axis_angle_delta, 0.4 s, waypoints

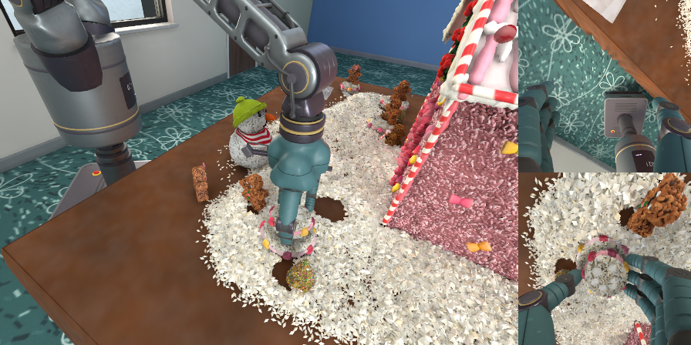R 709 -805 840, 6 -3 -100, 45 89 0, 89, tips 0 -63 232, 37 56 234, 0 55 234, -37 56 235. L 716 266 1084, 0 0 -100, 0 -100 0, 202, tips 0 120 232, 37 -117 234, 0 -117 234, -37 -117 234. Camera 529 -1197 1307, 17 76 -62, 98 -17 6

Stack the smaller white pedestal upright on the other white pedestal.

right position: 0.0 0.1 -0.2; rotation: 0.06 -0.64 0.77 0.1; gripper: 7.5; thumb: 0.0 0.3 0.0; index: 0.0 -0.1 0.0; middle: 0.0 -0.2 0.0; ring: 0.0 -0.2 0.0
left position: 0.0 0.1 0.0; rotation: -0.65 -0.76 0.07 0.1
